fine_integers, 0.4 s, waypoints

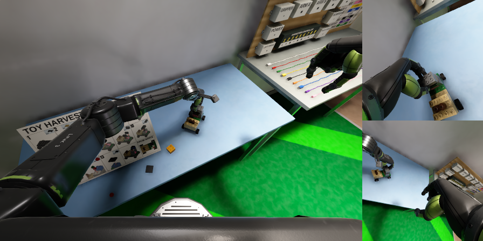R 401 -360 1173, -1 0 -100, 99 17 -1, 27, tips 15 17 124, 15 76 125, 6 43 74, -10 41 66, -21 39 60. L 588 -84 862, 0 -1 -100, -92 40 0, 27, tips 15 -24 124, 24 -65 125, 6 -66 125, -10 -42 56, -22 -42 51. Base. Head 0 54. Camera 96 -3 1417, 59 0 -81, 0 -100 0
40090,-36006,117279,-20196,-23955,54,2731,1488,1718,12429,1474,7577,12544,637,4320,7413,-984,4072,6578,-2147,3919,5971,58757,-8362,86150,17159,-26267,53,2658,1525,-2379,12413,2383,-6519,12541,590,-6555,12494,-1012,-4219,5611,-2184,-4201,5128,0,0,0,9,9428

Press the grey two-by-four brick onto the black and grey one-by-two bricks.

40106,-35996,117274,-20203,-23953,73,2739,1496,1725,12430,1468,7558,12545,636,4343,7346,-986,4065,6499,-2084,3903,5926,58839,-8494,85794,17088,-26299,-17,1180,1686,-4010,11995,2258,-5545,12261,558,-5832,12248,-1023,-4242,5579,-2133,-4158,5164,11,35,1,47,9393
